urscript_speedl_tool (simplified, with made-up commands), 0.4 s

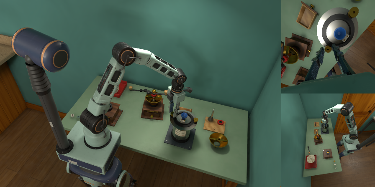R 207 1059 971, -1 100 -1, 47 0 -88, 34. Base. Camera 1274, 0 68 73, 100 -1 0

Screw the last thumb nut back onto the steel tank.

speedl(in_tool([0.000, -0.001, 0.001, 0.00, 0.00, -2.03]), a=5)
rq_move(191)
set_base([0.000, 0.000, 0.000])
